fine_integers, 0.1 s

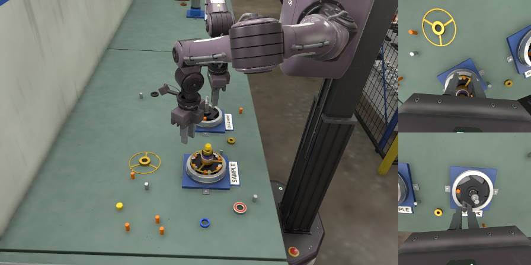R 329 -2 112, 0 0 -100, 18 -98 0, 11. L 412 215 112, -1 0 -100, -54 -84 1, 27. Base. Camera 377 1003 762, 0 -78 -62, -100 -4 5
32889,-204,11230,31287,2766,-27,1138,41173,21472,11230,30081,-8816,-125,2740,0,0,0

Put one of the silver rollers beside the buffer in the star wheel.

34300,1881,9421,31398,981,-2,887,42583,26511,11663,29290,-11290,-120,2740,11,5,1
